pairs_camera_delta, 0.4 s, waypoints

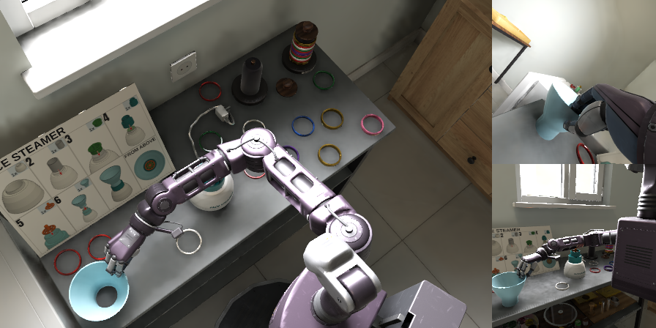R -304 253 1191, -37 71 60, -49 39 -78, 8, tips 13 28 105, 20 48 106, 6 50 105, -8 34 56, -18 33 50. Base. Camera 1306, 7 -40 -91

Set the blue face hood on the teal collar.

position x=+1 y=-3 z=-5 grip=-8 thumb thumb_x=+0 thumb_y=+4 thumb_z=-1 index index_x=+0 index_y=-6 index_z=-1 middle middle_x=+0 middle_y=-4 middle_z=-1 ring ring_x=+0 ring_y=+0 ring_z=+0 little little_x=+0 little_y=+0 little_z=+0 | base forward=+0 left=+0 turn_left=+0.0
